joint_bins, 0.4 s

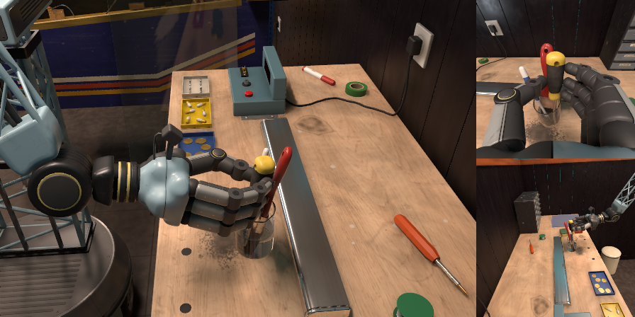R joints -25 65 18 96 106 55 -69, 554 683 165, -12 97 -22, 99 10 -11, 29, tips 0 -28 176, 30 24 178, 0 24 178, -30 22 178. Torso joints 690. Camera 1086 621 610, -81 6 -59, 8 100 -1

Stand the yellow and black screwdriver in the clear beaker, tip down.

128 128 128 128 128 128 128 63 128 123 128 128 133 128 128 132 128 128 132 128 128
